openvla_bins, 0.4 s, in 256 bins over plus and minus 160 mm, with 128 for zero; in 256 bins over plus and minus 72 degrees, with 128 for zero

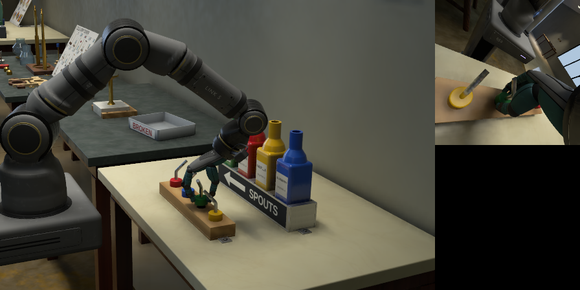R -37 117 1420, -1 96 29, -99 -6 15, 23, tips 13 22 104, 17 57 105, 3 58 105. Base. Camera 576, 2 -96 -29

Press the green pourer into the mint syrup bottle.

132 79 122 127 142 132 25 128 128 128 128 128 128 128 128 128 128 128 128
